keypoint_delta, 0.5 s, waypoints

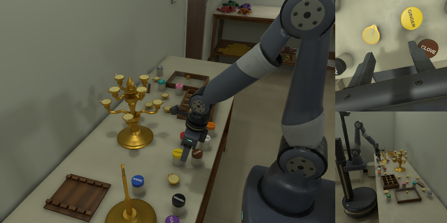R 64 604 630, -19 98 7, 29 -1 96, 58. Base. Camera 729, 0 57 82, 100 0 0

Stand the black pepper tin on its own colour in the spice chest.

R469523356496500500496500500 B500500500
